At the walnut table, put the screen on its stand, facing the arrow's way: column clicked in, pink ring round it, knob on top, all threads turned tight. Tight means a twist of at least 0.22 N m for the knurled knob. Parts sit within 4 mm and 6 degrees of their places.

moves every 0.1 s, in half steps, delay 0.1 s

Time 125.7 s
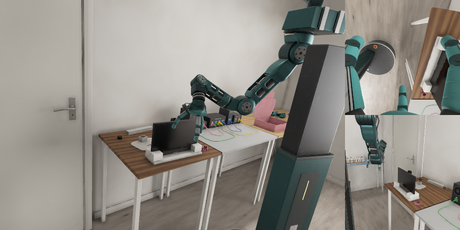C516 R531586491485599496475500597148t500416653i573542653m427542653e597552516

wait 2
R500500503 B500500502
R499500504 B500500503
R499500504500502500500 B500500506
R500500506 B500500507
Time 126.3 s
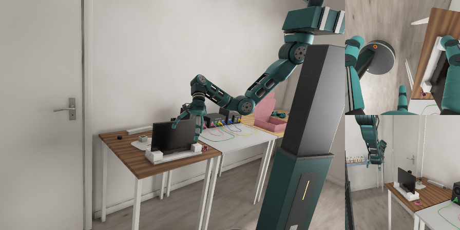C516 R531586491485599496475500597148t500416653i573542653m427542653e597552516

R501500508500502500500 B500500509
R498500512500502500500 B500500510
R498498514500504500500 B500500512
R499498517500504500500 B500500513
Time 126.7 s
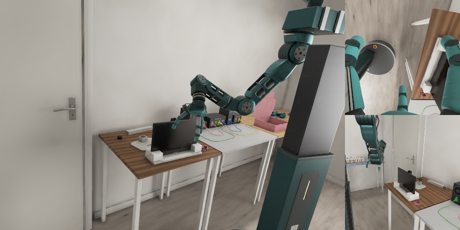C516 R531586490485599496474500597148t500416653i573542653m427542653e597552515

R500500518500504500500 B500500515
R497502521500506500500 B500500516
R498500524500506500500 B500500517
R498500527500506500500 B500500518
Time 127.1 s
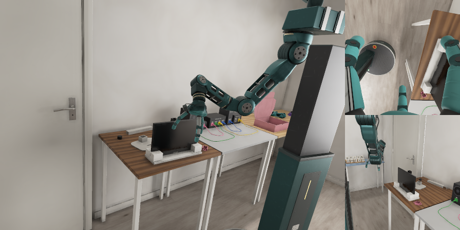C516 R531586488485599496473500596148t500416653i573542653m427542653e597553515

R498500530500506500500 B500500519
R497500531500508500500 B500500520
R497500531500508500500 B500500522
R496500533500508500500 B500500523
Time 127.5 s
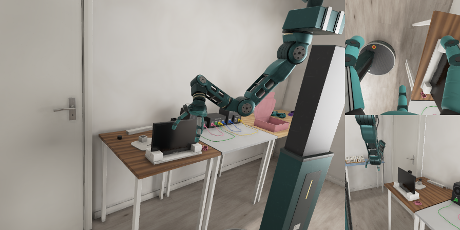C516 R531586488485599495473500596148t500416653i573542653m427542653e596553514

R496500536500508500500 B500500523
R496500539500508500500 B500500523
R498500540500510500500 B500500524
R498498540502510501500 B500500525
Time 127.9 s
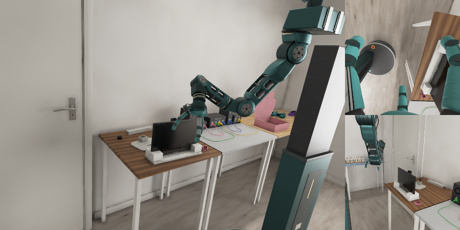C516 R532586487485599495472501596148t500416653i573542653m427542653e596554514

R495500540503510500500 B500500525
R495500540501510498500 B500500525
R495500543500510500500 B500500525
R495500543500510500500 B500500525
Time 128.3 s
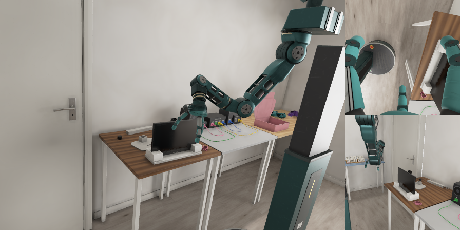C516 R532586487485599496472500596148t500416653i573542653m427542653e596554513

R495500543500510500500 B500500525
R495500543500510500500 B500500524
R496500541500510500500 B500500524
R496500541500510500500 B500500524
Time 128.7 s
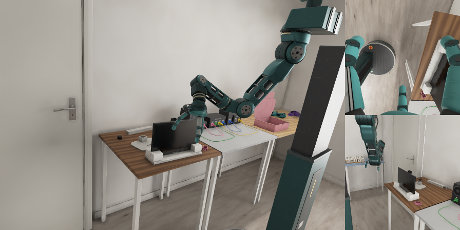C516 R531586487485599495472500596148t500416653i573542653m427542653e596555513

R496500541500510500500 B500500524
R496500541500510500500 B500500522
R496500541502508501500 B500500521
R496500539502508501500 B500500520
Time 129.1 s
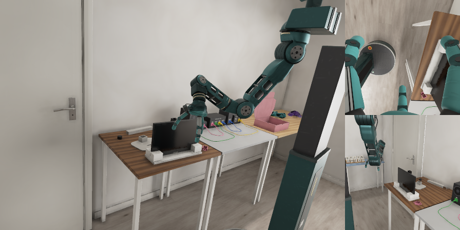C516 R531586488485599495472500596148t500416653i573542653m427542653e596556513

R496500536500508500500 B500500520
R497500534500510500500 B500500519
R497500534500508500500 B500500518
R497500531501508498500 B500500516
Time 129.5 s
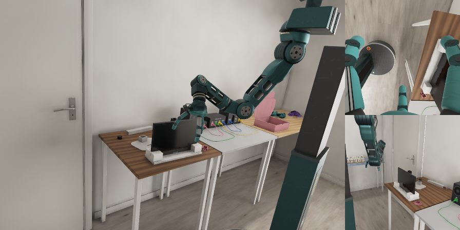C516 R532586488485599495473500596148t500416653i573542653m427542653e596556513

R495498530501508498500 B500500514
R497498529500506500500 B500500513
R498500527500506500500 B500500512
R499500523500506500500 B500500510
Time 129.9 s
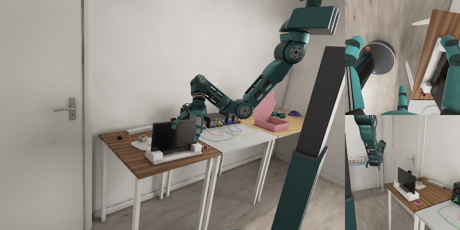C516 R531586490485599496474500597148t500416653i573542653m427542653e595556513

R499500520 B500500508
R499500517500504500500 B500500507
R498500514500504500500 B500500506
R498500512 B500500504
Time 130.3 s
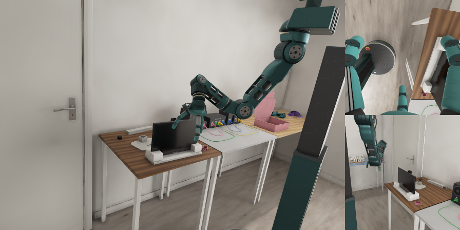C516 R531586491485599496475500597148t500416653i573542653m427542653e595557513

R499500510500502500500
R499500510
R499500507500502500500
R499500504
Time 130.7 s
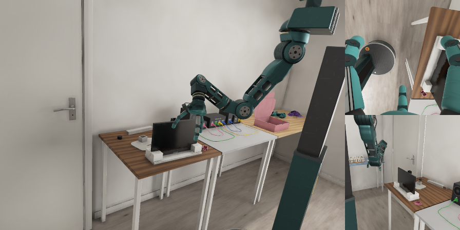C516 R531586492485599496476500597148t500416653i573542653m427542653e595557514

hold
hold
hold
R495496512499504502500
R491492529499510504500t500502500i499499500m501499500
